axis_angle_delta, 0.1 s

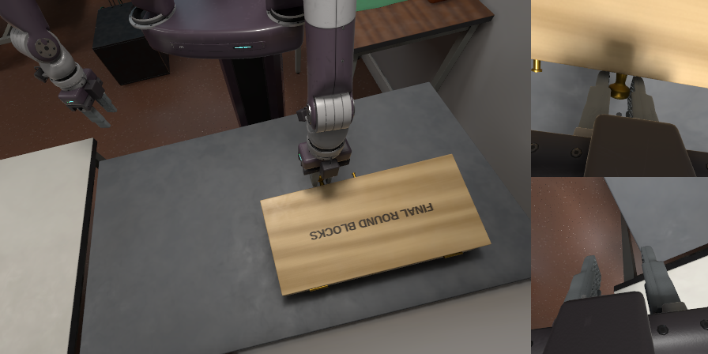R 313 -308 951, 0 0 -100, 100 6 0, 44. L 441 284 916, 4 1 -100, 34 -94 0, 22. Base. Camera 732 252 1475, -45 -15 -88, -13 99 -10

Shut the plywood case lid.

right position: -0.1 0.0 0.0; rotation: 0.81 -0.54 -0.23 0.1
left position: -0.7 -0.2 -2.3; rotation: -0.26 0.97 0.00 1.2; gripper: 1.4
base: 0.0 0.0 0.0
